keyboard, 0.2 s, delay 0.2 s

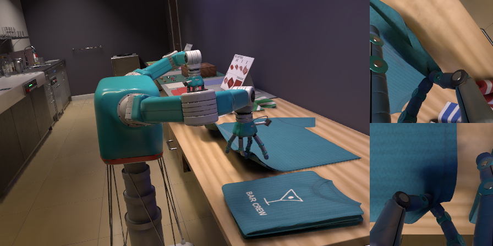R 172 472 1116, 0 100 1, -57 0 -82, 0, tips 0 -6 120, 76 0 122, 0 6 118, -75 0 122. L 21 375 1626, 0 100 1, -98 0 -18, 0, tips 0 6 121, 83 0 119, 0 -6 121, -75 0 122. Base. Camera 1357, -3 29 96, 99 11 0

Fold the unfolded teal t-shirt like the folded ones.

R> f1
